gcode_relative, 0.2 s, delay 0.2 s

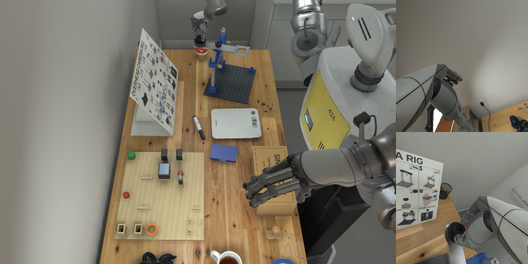R 367 -698 251, -3 3 -100, 47 -88 -4, 12, tips 15 30 134, 17 68 135, 7 47 74, -11 43 65. L 384 287 659, 49 3 -87, -87 -1 -49, 104, tips 9 10 133, 25 -112 135, 6 -113 135, -11 -113 131. Base. Camera 571 540 1229, -9 -58 -81, -99 16 0

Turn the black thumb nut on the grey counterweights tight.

T1 G91 G1 X-0.6 Y-1.1 Z-0.1 A-1.0 B0.0 C-21.4 S0.0
T1 M100 (thumb) 0.0 1.0 -0.9
T1 M100 (index) -0.2 -1.2 -0.1
T1 M100 (middle) 0.1 0.1 -2.7
T1 M100 (ring) 0.0 0.2 -1.8
